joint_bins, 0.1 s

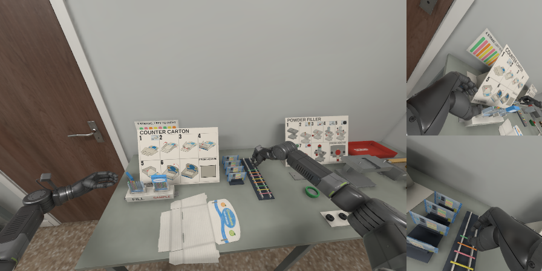R joints 46 54 -42 78 59 -52 27, 586 -399 893, 6 21 -98, 99 -16 3, 2, tips 15 35 125, 16 60 126, 7 44 74, -10 40 66, -22 39 59. L joints 39 39 -18 47 120 -70 -2, 566 316 931, -7 -98 -18, -99 5 14, 30, tips 15 -24 125, 21 -69 126, 4 -69 125, -12 -70 122, -27 -72 109. Torso joints 327. Base. Camera 90 -16 1439, 83 -15 -54, -18 -98 0

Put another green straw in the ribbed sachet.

127 126 128 122 130 132 123 4 128 128 128 128 128 128 128 128 128 128 128 128 128 128 128 128 128 128 128 128 128 128 78 128 128 128 128 128 128 128 128 128 128 128 128 128 128 128 128 128 128 128
